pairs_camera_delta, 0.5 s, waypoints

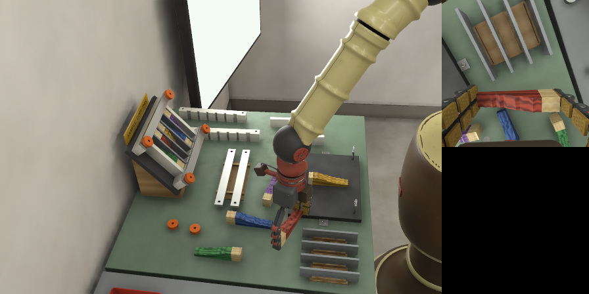R 172 204 1201, 7 76 65, -53 58 -62, 123. Base. Camera 1022, -8 -76 -65

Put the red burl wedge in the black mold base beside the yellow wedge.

position x=+75 y=-92 z=+68 rotation rx=+3.4 ry=+32.3 rz=+26.9 grip=-10 | base forward=+0 left=+0 turn_left=+0.0
